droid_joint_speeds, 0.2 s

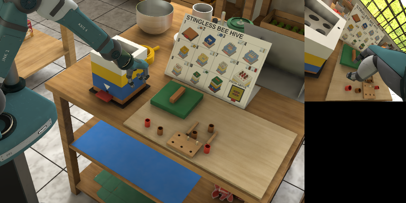R joints -68 24 117 -1 0, 247 515 171, 2 4 -100, 36 93 5, 24, tips 15 20 125, 15 74 126, 7 43 74. Torso joints 708. Base. Camera 904 -393 1053, -41 63 -66, 82 57 4

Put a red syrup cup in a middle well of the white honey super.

[0.28, 0.35, 0.07, -0.42, 0.01, 0.75, 0.000, 0.000, 0.000, 0.000, 0.000, 0.000, 0.000, 0.000, 0.000, 0.000, 0.000, 0.000, 0.00]
